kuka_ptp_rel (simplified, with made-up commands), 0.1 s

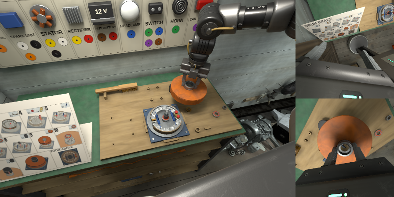R joints 109 45 -119 104 -73 9 5, 517 -358 156, 1 0 -100, -63 -78 0, 48. L joints 0 138 35 118 -66 54 120, 374 341 496, 16 -15 -98, -55 -84 4, 110. Torso joints 739. Base. Head -18 50. Camera 125 -25 630, 61 -20 -77, -31 -95 0

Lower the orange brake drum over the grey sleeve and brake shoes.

R: PTP_REL {A1 1.24, A2 -1.38, A3 0.25, A4 3.74, A5 0.39, A6 0.19, A7 4.66}
R: GRIP(37.7)
L: PTP_REL {A1 -0.01, A2 -0.03, A3 0.03, A4 0.08, A5 0.03, A6 -0.04, A7 0.09}
